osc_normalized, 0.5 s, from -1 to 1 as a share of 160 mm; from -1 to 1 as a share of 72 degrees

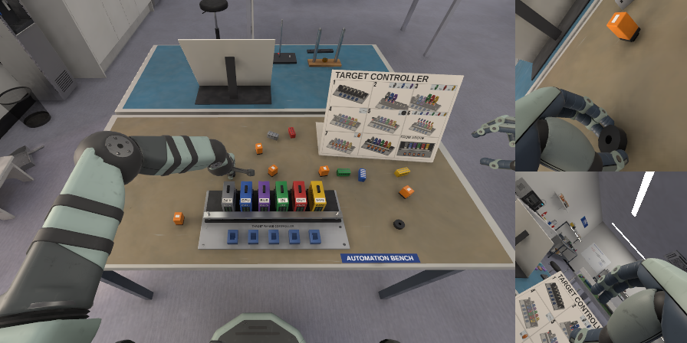R 420 -420 1181, 61 22 -76, 71 26 65, 40, tips 12 13 105, 20 66 106, 5 66 106, -8 34 55. L 622 92 836, 1 -1 -100, -100 -5 -1, 24, tips 13 -20 104, 20 -57 105, 5 -57 105, -8 -34 54. Base. Head 0 53. Camera 129 -2 1493, 61 0 -80, 0 -100 0

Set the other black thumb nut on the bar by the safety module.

[0.000, -0.013, -0.269, -0.030, 0.053, 0.046, -0.28, 0.001, -0.039, 0.000, 0.000, 0.036, 0.000, 0.000, 0.038, 0.000, 0.000, 0.000, 0.000, -0.076, 0.067, 0.375, 0.000, -0.001, -0.006, 0.79, -0.005, -0.007, -0.007, -0.002, 0.018, -0.007, 0.000, 0.021, -0.007, 0.000, 0.000, -0.008, 0.000, 0.000, 0.000, 0.000, 0.000]
